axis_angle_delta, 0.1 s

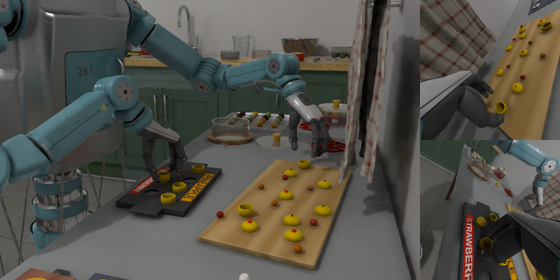R 338 -33 36, 1 0 -100, 57 82 0, 24, tips 16 27 124, 21 66 125, 4 64 125. L 629 168 63, 0 0 -100, -82 57 0, 51, tips 15 -14 124, 21 -80 125, 4 -80 125. Base. Camera 724 -769 346, -33 90 -27, 94 35 -1

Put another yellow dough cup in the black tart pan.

right position: 0.0 0.0 -0.7; rotation: -0.35 0.90 0.27 0.5; gripper: 2.0; thumb: 0.0 0.2 0.0; index: 0.0 0.0 -0.1; middle: 0.0 -0.1 0.0
left position: 0.0 0.0 0.0; gripper: 5.1; thumb: 0.0 0.0 0.0; middle: 0.0 0.0 0.0
base: 0.0 0.0 0.0
